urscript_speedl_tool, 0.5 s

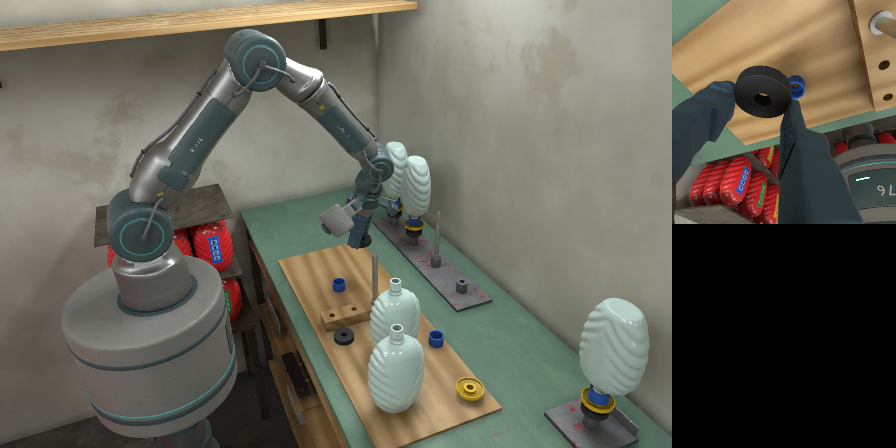R 16 706 1161, -23 96 14, -40 3 -92, 45. Base. Camera 867, -2 49 87, 100 5 0

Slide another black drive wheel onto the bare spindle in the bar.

speedl(in_tool([0.103, -0.166, -0.151, 0.24, -0.08, 0.83]), a=5)
rq_move(155)
set_base([0.000, 0.000, 0.000])
